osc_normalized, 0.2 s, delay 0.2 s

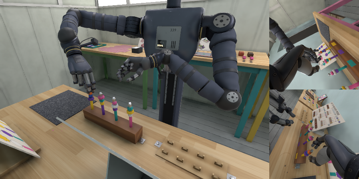R 506 -210 149, 4 3 -100, 47 88 4, 34, tips 14 22 124, 24 71 126, 6 71 125, -9 40 64, -22 41 57. L 400 -99 169, 96 -12 -26, 13 99 1, 29, tips 15 -25 124, 24 -69 125, 6 -69 126, -10 -40 66, -21 -39 59. Base. Camera 885 204 407, -79 -41 -46, -45 89 -3

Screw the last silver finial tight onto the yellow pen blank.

[0.001, -0.001, 0.055, 0.000, 0.000, 0.000, 0.29, 0.000, 0.000, 0.000, 0.000, 0.000, 0.000, 0.000, 0.000, 0.000, 0.000, 0.000, 0.000, 0.006, -0.006, 0.009, 0.000, 0.000, 0.000, 0.000, 0.000, 0.000, 0.40, 0.000, 0.000, 0.000, 0.000, 0.000, 0.000, 0.000, 0.000, 0.000, 0.000, 0.000, 0.000, 0.000, 0.000, 0.000, 0.000, 0.000, 0.000]
